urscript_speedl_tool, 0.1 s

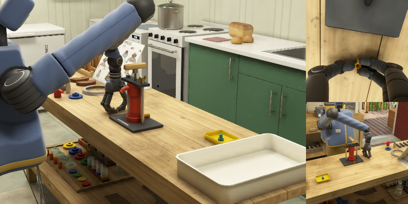R -185 740 2324, 0 100 -1, -81 0 -59, 7, tips 0 -17 157, 15 12 159, -15 13 159. Camera 742, 0 28 96, 100 0 0

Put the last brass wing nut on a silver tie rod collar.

speedl(in_tool([-0.003, -0.002, -0.009, 0.00, 0.00, 0.00]), a=5)
rq_move(255)
set_thumb([0.000, 0.000, 0.000])
set_index([0.000, 0.000, 0.000])
set_middle([0.000, 0.000, 0.000])
